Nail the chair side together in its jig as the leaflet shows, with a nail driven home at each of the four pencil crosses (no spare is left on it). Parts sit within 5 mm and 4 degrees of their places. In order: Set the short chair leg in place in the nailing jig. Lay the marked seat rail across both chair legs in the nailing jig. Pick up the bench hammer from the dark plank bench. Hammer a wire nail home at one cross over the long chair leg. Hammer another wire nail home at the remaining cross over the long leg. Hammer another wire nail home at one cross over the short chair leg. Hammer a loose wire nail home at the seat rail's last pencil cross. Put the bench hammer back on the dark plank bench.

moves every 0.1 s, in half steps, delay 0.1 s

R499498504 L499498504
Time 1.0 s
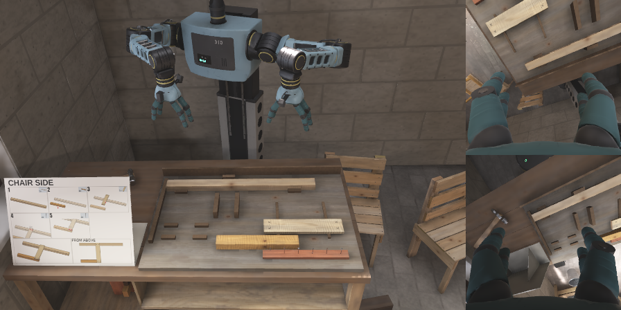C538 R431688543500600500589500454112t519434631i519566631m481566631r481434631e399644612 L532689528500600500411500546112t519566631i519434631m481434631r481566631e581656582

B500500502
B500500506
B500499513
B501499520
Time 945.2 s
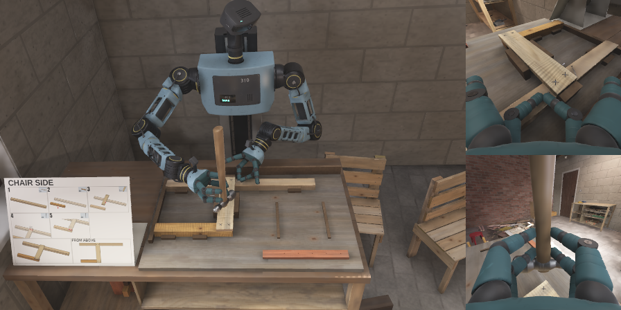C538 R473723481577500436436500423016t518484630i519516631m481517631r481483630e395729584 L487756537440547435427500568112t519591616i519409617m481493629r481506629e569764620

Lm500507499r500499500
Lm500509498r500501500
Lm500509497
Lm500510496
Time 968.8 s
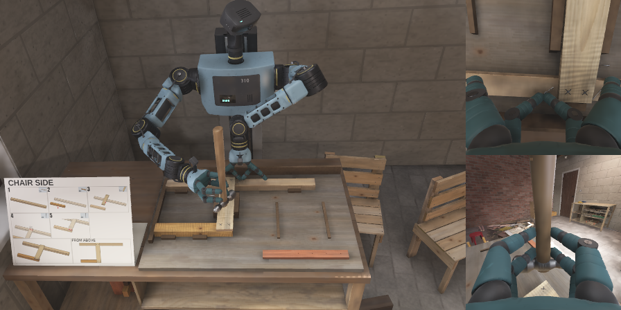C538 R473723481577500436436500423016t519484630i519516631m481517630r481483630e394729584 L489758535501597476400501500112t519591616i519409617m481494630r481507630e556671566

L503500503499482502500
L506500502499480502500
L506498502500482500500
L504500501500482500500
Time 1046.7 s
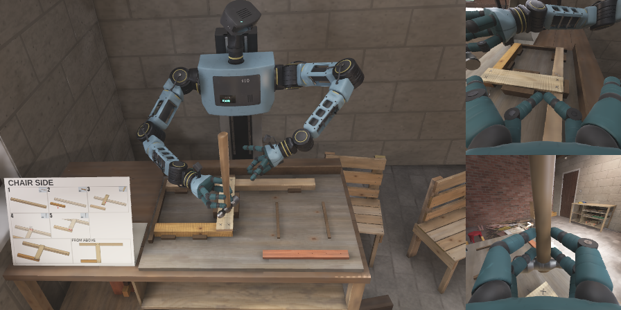C538 R476728479577499436436499423016t518484630i519516631m481517631r481483630e399732583 L496737528409541490489500599112t519591616i519409617m481492631r481508631e593676581

L483488483495488503500e494502492
L469478466490478505500e492508488
L456470449488466505500e490514484
L453468441490454502500e490524481
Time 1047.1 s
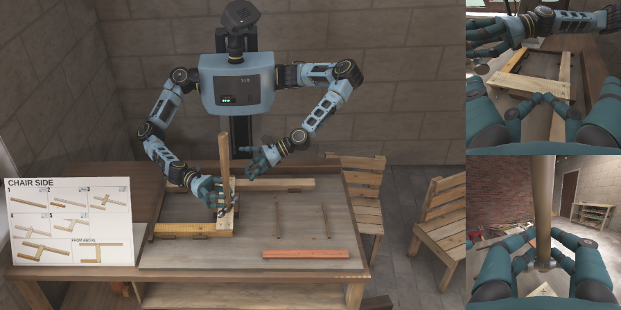C538 R476728479577499436436498423016t518484630i519516631m481517631r481483630e399732583 L492735523410539481481503598112t519591616i519409617m481492631r481508631e592676580

L459472441495446496500
L471482454505444485500e493536481
L488498477515448476500e494540482
L499514510527456465500e490540481
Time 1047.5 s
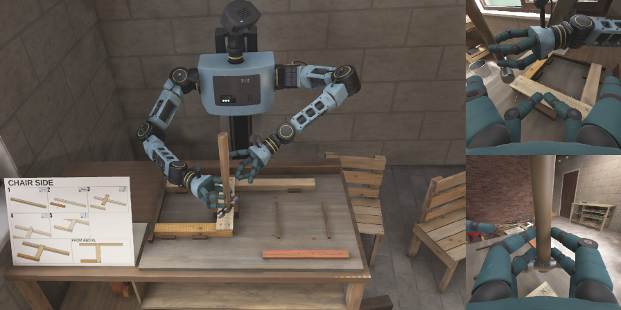C538 R476728479577499436436499423016t518484630i519516631m481517631r481483630e399732583 L486731512425544451448506585112t519591616i519409617m481492631r481508631e590682576

L510526540535470459500e493542484
L515528566538484456500e490540484
L519526577538496459500e496532489
L520518575534504466500e492522491
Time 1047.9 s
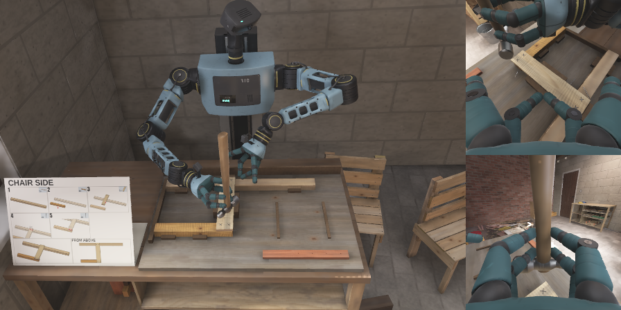C538 R476728479577499436436499423016t518484630i519516631m481517631r481483630e399732583 L488736521446571455438503578112t519591616i519409617m481492631r481508631e589689574

L516512561526506475500e495516493
L510506540516506485500e494508495
Le495506496
hold
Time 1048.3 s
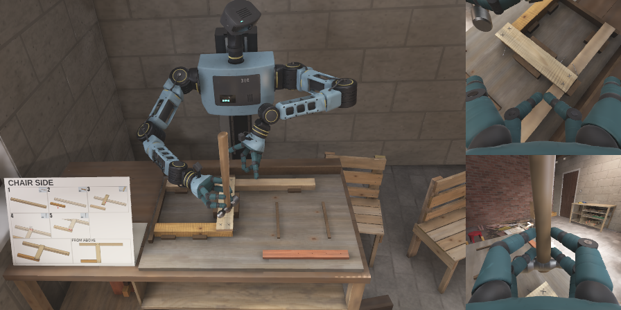C538 R476728479577499436436499423016t518484630i519516631m481517631r481483630e399732583 L491738529453581465441500580112t519591616i519409617m481492631r481508631e589691573

hold
L500498503
hold
L500498503500496500500
L497500503503490500500
